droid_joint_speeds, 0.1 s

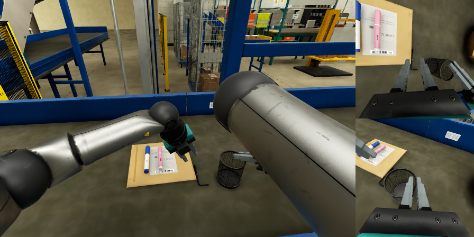R joints 98 -14 130 105 142 83 -134, 509 -261 92, 75 33 -58, 40 -92 0, 8. L joints 72 12 -78 78 -117 66 78, 519 -94 100, 33 -35 -87, 15 -90 42, 26. Torso joints 281. Camera 100 -9 504, 85 -9 -52, -11 -99 0

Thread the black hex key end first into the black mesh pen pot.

[-0.01, 0.02, -0.01, -0.02, -0.01, 0.00, 0.01, 1.00, 0.00, -0.49, -0.84, 0.48, -1.40, 0.62, 0.98, 0.67, 0.000]
